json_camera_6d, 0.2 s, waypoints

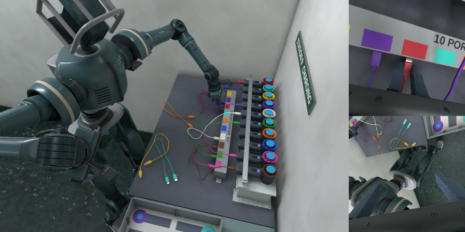R -205 101 680, 4 17 98, -29 94 -15, 110. L 258 -49 1449, 30 81 50, -24 57 -78, 15. Base. Camera 1012, -1 -72 -69
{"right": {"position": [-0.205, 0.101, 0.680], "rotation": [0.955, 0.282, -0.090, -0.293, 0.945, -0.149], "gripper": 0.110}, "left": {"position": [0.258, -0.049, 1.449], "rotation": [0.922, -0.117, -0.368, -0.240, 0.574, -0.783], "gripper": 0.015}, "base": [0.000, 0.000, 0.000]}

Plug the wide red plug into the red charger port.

{"right": {"position": [-0.205, 0.101, 0.680], "rotation": [0.955, 0.282, -0.089, -0.293, 0.944, -0.149], "gripper": 0.110}, "left": {"position": [0.266, -0.047, 1.448], "rotation": [0.919, -0.127, -0.373, -0.241, 0.569, -0.786], "gripper": 0.000}, "base": [0.000, 0.000, 0.000]}
